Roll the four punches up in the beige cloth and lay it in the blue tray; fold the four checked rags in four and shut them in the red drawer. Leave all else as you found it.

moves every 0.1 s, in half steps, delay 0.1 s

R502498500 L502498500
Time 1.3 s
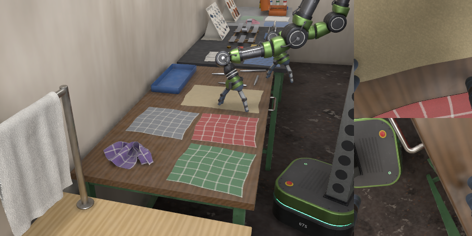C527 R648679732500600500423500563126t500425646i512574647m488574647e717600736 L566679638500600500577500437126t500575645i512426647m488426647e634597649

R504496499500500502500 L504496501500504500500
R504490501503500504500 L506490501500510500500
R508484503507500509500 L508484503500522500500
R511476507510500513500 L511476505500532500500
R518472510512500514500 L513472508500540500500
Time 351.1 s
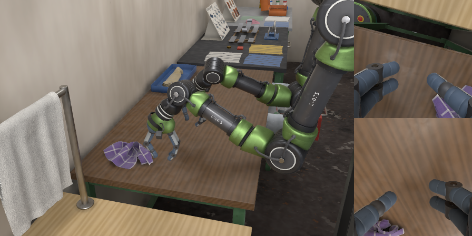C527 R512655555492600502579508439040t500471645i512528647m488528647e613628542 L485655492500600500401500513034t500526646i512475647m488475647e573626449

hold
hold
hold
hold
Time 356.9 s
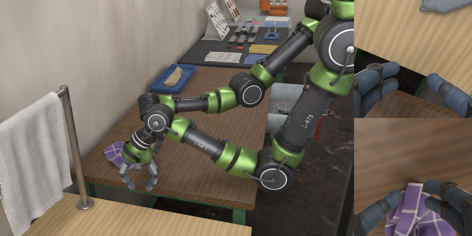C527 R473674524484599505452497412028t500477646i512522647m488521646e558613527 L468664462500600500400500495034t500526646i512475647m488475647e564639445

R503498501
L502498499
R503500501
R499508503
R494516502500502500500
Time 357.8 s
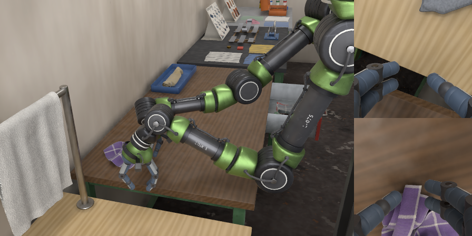C527 R471678524484599505450496414028t500477646i512522647m488521646e555610526 L468664462500600500400500495034t500526646i512475647m488475647e564639445

R497522503
hold
R503504501
R503502501500502500500
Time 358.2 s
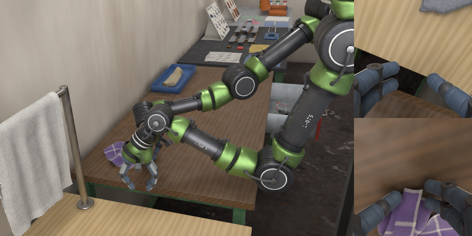C527 R470682524484599505448496415027t500477646i512522647m488521646e552605526 L468663462500600500400500495034t500526646i512475647m488475647e564639445

Rt500499500
hold
hold
hold
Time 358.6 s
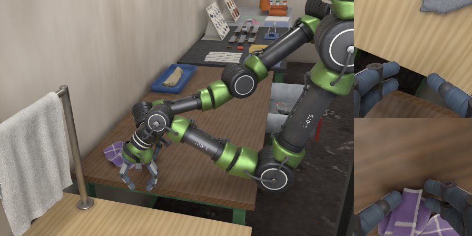C527 R470682524484599505447496415028t500477645i512522647m488521646e551604526 L468664462500600500400500495034t500526646i512475647m488475647e564639445

Rt500504500i500496500m500496500
Rt500505500i500495500
Rm500496500
Rt500505500i500495500m500496500
Rt500505500i500495500m500496500
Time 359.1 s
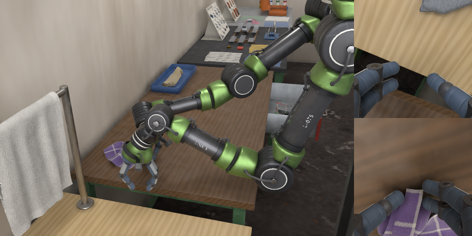C527 R470682524484599505447496415021t500481645i512519647m488518646e551604526 L468664462500600500400500495034t500526646i512475647m488475647e564639445

Rt500505500i500495500m500496500
Rt500505500i500494500m500496500
Rt500505500m500496500
Rt500505500i500494500m500495500
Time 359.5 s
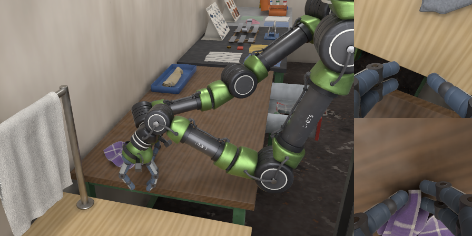C527 R470682524484599505447496415012t500486645i512516647m488514646e551604526 L468664462500600500400500495034t500526646i512475647m488475647e564639445

Rt500505500i500494500m500495500
Rt500505500i500494500m500495500
Rt500505500i500494500m500495500
Rt500506499i500493499m500494499
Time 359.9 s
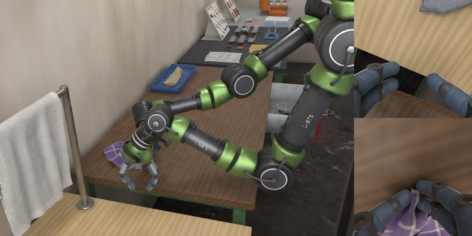C527 R470682524484599505447496415003t500491646i512512647m488510647e551604526 L468664462500600500400500495034t500526646i512475647m488475647e564639445

Rt500506499i500493499m500493499
Rt500502499i500493499m500492499
Ri500493499m500496498
Ri500493499m500497498
Ri500492499
hold
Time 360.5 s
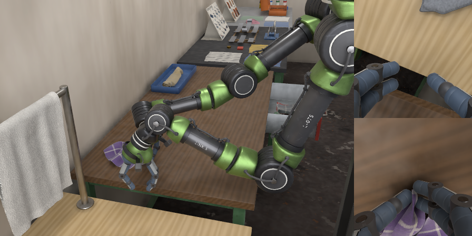C527 R470681524484599505447495415000t500492646i512508648m488509648e551604526 L468664462500600500400500495034t500526646i512475647m488475647e564639445

R508506504i500492499
Rt500507497i500494497m500493497
Rt500512494i500490495m500489495
Rt500517492i500487493m500485494
Rt500517492i500487494m500486494
hold
